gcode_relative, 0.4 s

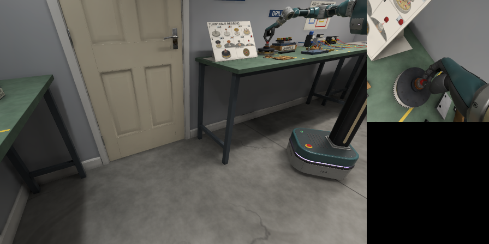R 532 -364 968, 1 -1 -100, 94 -35 1, 2, tips 15 38 124, 24 55 125, 6 54 124, -10 40 66, -21 39 59. Base. Camera 701 1440 1100, 29 -82 -50, -95 -32 -2

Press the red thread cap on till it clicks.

G91 G1 X-0.8 Y0.1 Z-5.8 A0.0 B0.0 C0.0 S0.0
M100 (thumb) 1.1 12.2 -4.3
M100 (index) -1.7 -6.3 -2.5
M100 (middle) -0.4 -5.4 -2.1
M100 (ring) 0.0 0.1 -2.4
M100 (little) -0.2 -0.1 -1.8
